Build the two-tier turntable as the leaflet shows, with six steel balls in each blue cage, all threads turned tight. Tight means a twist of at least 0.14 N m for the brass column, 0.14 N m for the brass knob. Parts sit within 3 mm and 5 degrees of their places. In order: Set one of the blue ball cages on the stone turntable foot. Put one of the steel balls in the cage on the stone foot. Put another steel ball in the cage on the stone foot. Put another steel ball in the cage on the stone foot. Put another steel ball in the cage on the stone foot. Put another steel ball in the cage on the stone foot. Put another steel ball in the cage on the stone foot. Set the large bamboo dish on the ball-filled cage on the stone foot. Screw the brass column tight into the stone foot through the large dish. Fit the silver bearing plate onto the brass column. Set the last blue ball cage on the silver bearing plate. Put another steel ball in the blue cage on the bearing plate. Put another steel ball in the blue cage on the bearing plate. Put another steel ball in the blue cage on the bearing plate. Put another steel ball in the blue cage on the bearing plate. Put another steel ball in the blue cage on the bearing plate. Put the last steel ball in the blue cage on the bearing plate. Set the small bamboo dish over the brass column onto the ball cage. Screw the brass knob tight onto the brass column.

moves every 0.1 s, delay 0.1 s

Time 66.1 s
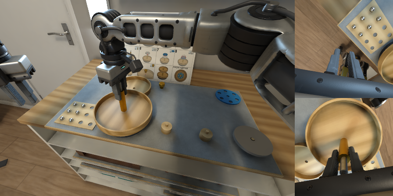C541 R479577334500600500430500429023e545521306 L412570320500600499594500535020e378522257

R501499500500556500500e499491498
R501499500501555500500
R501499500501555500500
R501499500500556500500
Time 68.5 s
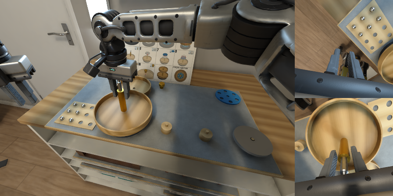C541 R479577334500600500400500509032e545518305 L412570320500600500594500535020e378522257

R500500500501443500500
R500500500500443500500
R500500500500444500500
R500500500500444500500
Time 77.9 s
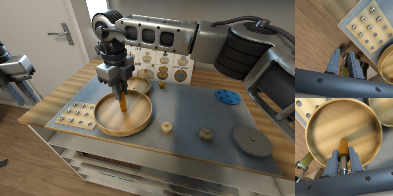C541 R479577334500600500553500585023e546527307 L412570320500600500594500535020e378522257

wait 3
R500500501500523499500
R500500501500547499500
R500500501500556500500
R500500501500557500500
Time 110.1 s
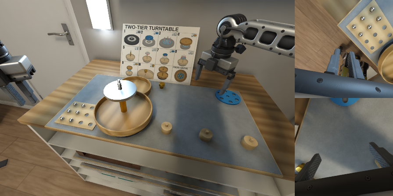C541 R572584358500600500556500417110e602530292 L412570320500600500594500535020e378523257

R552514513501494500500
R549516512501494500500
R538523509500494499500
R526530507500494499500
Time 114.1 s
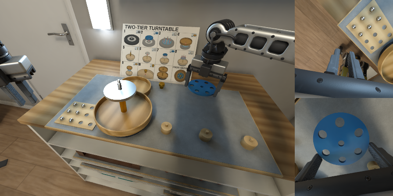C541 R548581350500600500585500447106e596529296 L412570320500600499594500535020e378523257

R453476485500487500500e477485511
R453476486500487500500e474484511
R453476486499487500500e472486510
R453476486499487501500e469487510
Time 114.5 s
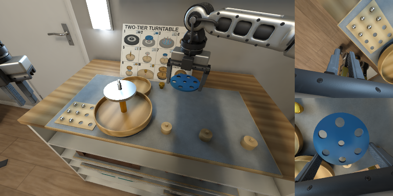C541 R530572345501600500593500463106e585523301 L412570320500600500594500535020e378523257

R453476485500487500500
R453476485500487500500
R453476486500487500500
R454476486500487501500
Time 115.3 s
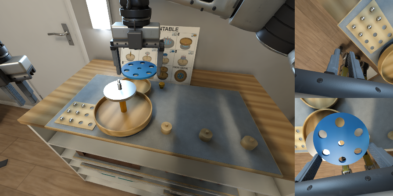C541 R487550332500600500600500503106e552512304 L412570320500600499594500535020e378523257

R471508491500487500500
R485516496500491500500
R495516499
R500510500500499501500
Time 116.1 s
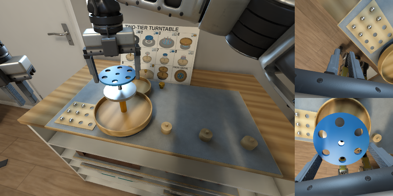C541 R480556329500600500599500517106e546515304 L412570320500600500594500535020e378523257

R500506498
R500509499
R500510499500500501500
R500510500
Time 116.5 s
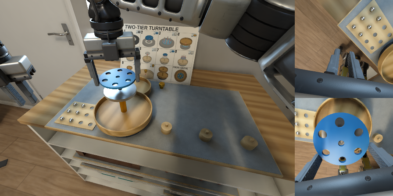C541 R479559328499600500599501517106e547516305 L412570320500600499594500535020e378523257

R501508500
R500505500
R500502500
hold
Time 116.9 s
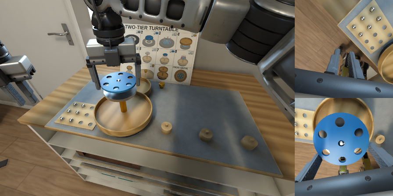C541 R480562329499600500599501517106e548518305 L412570320500600499594500535020e378523257

hold
R501500500
R501501500
R500504500
R500508500
R500510500
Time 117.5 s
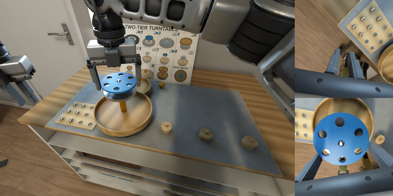C541 R480563329499600500599501517106e548518306 L412570320500600500594500535020e378523257

R500511500
R500511500
R500509501
R500505501
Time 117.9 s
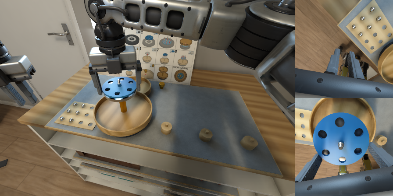C541 R480568329499600500599501517106e548521306 L412570320500600499594500535020e378523257

hold
hold
R500500500500500500510
hold
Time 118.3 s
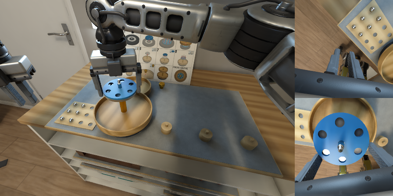C541 R480569329499600500599501517110e548521306 L412570320500600500594500535020e378523257

hold
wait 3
R501497496 L502503503
R501491494500501500500 L505508507500500500503
R502479496500504500500 L509515513
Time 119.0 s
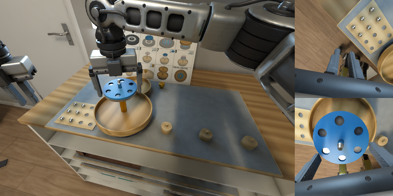C541 R480567327499600500599501517110e549520306 L413572321500600499594500535023e378523258

R505469500500507500500 L513522519
R519470507500511500500 L516528524
R535480514500514500500 L518531527
R546492519500514500500e536494499 L520532529
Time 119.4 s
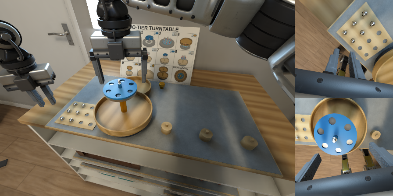C541 R488556330499600501600501502110e555515305 L419583331500600499594500535023e384524269

R549502520500513500500 L520533528501501500504
R550506521500512499500 L516532523
R550507521499512499500 L511529517e515507519
R550506520499512500500 L506521510
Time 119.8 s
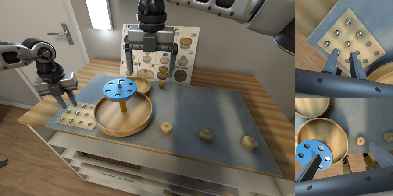C541 R509557339500600500599500483110e571516304 L426596341500600499594500534027e391528279

R550507520500512500500 L502514503
R550507520500512499500 L500507500
R549506520500512499500
R549506520500512500500
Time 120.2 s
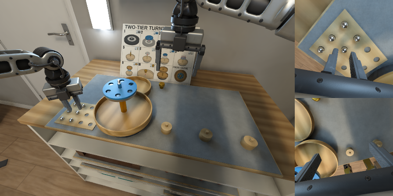C541 R531560347500600500594500465110e584519301 L427600341500600500594500534027e392529280

R549507520500512500500
R543514518500512499500
R534520514501512499500
R520520508501509500500
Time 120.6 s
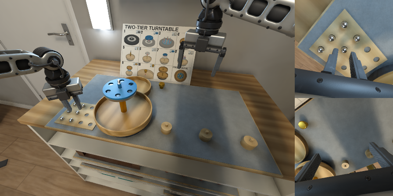C541 R549566355500600500586500449110e592522298 L427600341500600500594500534027e392529280

R508516503500506500500
R501509501
L500500500
hold
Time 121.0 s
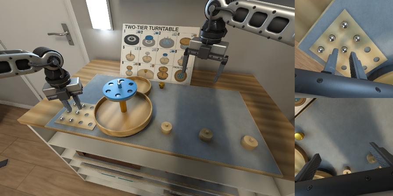C541 R551570356500600500583500445110e593524298 L427600341500600500594500534027e392529280

hold
L501506500
L501512500
L501514500
L500513500
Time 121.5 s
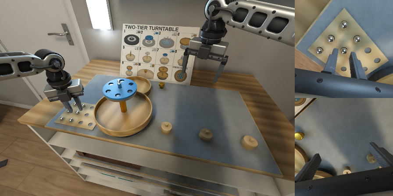C541 R551570356500600500583500445110e593524298 L427603341500600500594500534027e392531281

hold
L500503500
L500500500
L500500500500500500484
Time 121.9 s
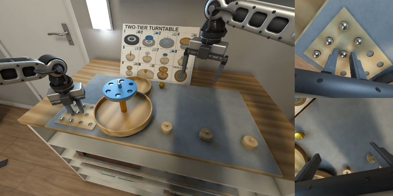C541 R551570356500600500583500445110e593524298 L427606341500600500594500534027e393532281

hold
hold
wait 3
L500494500
L500487500
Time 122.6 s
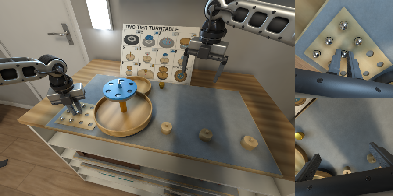C541 R551570356500600500583500445110e593524298 L427605341500600500594500534015e393532281

L501474500
L502464499
L506456499
L511453498
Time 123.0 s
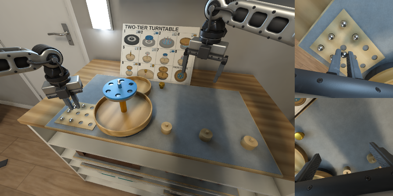C541 R551570356500600500583500445110e593524298 L428594341500600500594500534015e392526279

L517452497
L523454495e509478503
L529459494e512479505
L534464494e515480507
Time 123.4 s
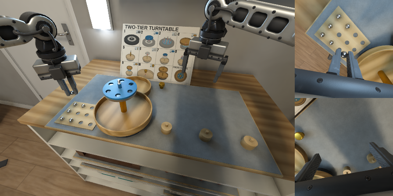C541 R551570356500600500583500445110e593524298 L438572339500600500594500534015e395518281

L539470493
L543474492
L546479491
L548483491
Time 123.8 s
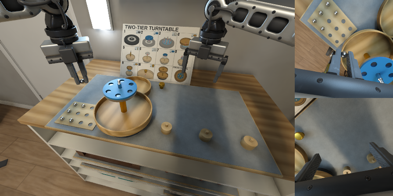C541 R551570356500600500583500445110e593524298 L453561336500600500594500534015e404511285

L548487491
L549490491e530488511
Re500496499 L549495491e532489511
L547502491
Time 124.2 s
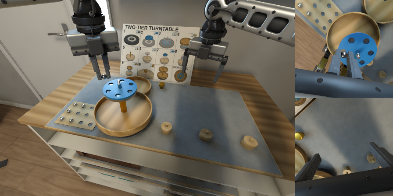C541 R551570356500600500583500445110e593524297 L474556332500600500594500534015e417506291

L536516493
L522527496
L509526498
L502518499
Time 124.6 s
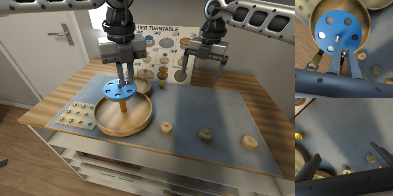C541 R551570356500600500583500445110e593523297 L487564329500600500594500534015e424509295

L499509500
hold
hold
L500500500
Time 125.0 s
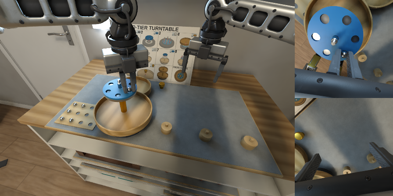C541 R551570356500600500583500445110e593523297 L487567329500600500594500534015e424510295

L500500500500500500512
hold
hold
hold
L500499500
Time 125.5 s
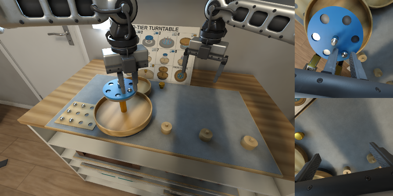C541 R551570356500600500583500445110e593523297 L487567329500600500594500534027e424510295

L500493500
L499485501
L494473503
L486466505
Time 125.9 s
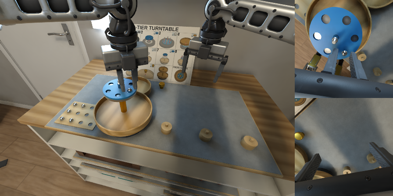C541 R551570356500600500583500445110e593523297 L487562330500600500594500534027e424508294

L470474511e484491489
L457489516e476498489
L450503519
L450513519
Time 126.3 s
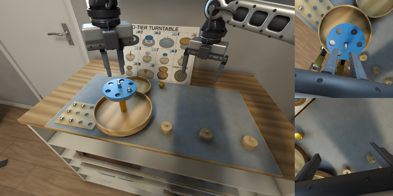C541 R551570356500600500583500445110e593523297 L473554335500600500594500534027e415507290

L452519518
L453523517
L454526517
L456529516
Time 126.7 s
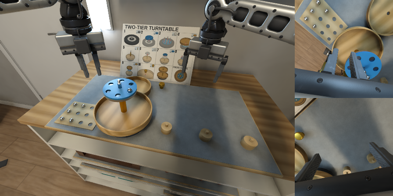C541 R551570356500600500583500445110e593523297 L450564344500600500594500534027e405514287

L460534515
L464538514e489516496
L470543512
L476546510
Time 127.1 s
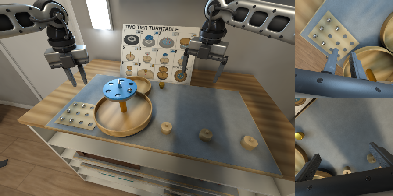C541 R551570356500600500583500445110e593523297 L434579350500600500594500534027e400521286

L484548506
L491544503
L496533502
L499520501
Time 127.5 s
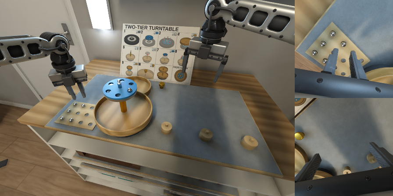C541 R551570356500600500583500445110e593523297 L429596351500600500594500534027e400530287

L500509500
hold
hold
hold
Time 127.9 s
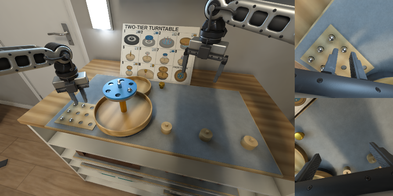C541 R551570356500600500583500445110e593523297 L429600352500600500594500534027e400531287

L501506500
L501511500
L500514500
L500513500
L500508500501499499500
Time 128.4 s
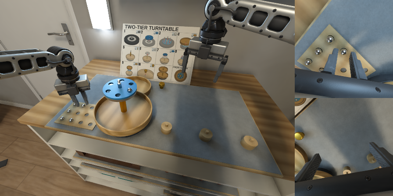C541 R551570356500600500583500445110e593523297 L429605352500600500594500534027e400533288

L500503500
L500500500500500500500
L500500500500500500484
L500500500500500500500
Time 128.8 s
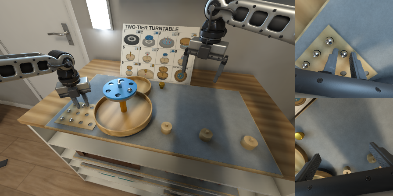C541 R551570356500600500583500445110e593523297 L430606352501600500594499535027e400534288

hold
hold
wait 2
L500493500
L500484500
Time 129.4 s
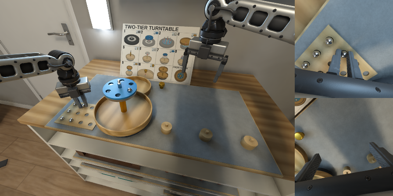C541 R551570356500600500583500445110e593523297 L430605352501600501594499535015e400534287

L501470500
L504459500e501479499
L509451498
L514448497
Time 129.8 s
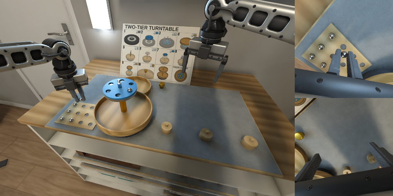C541 R551570356500600500583500445110e593523297 L431589351501600501594499535015e399526286

L521450496
L528453494
L535459493499501501500
L541464492
